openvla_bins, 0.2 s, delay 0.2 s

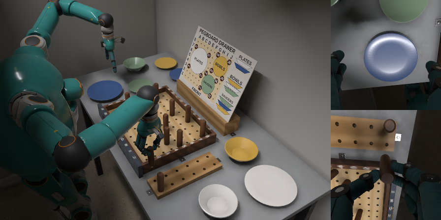R -54 141 1107, 1 79 62, -80 37 -47, 15, tips 0 -17 145, 12 15 147, -12 15 146. L -284 -251 1621, 2 78 62, 32 59 -74, 126, tips 0 75 145, 12 -74 147, -12 -74 147. Base. Camera 974, -2 -78 -62

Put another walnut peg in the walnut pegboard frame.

113 103 150 127 128 125 1 128 128 128 128 128 128 128 128 128 128 128 128 128 128 128 255 128 128 128 128 128 128 128 128 128 128 128 128
